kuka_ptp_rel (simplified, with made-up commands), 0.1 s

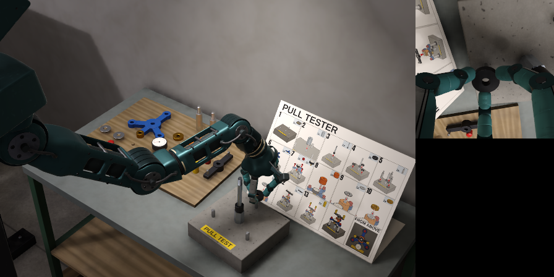R joints 27 44 57 -16 -64 -153, 595 -287 113, 1 2 -100, -63 77 1, 31, tips 0 -23 152, 21 12 152, -21 12 152. Torso joints 798. Base. Camera -562 -813 1271, 68 40 -61, 50 -87 -1

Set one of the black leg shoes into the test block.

PTP_REL {A1 -0.06, A2 0.11, A3 -1.44, A4 -0.23, A5 1.25, A6 0.47}
GRIP(16.3)
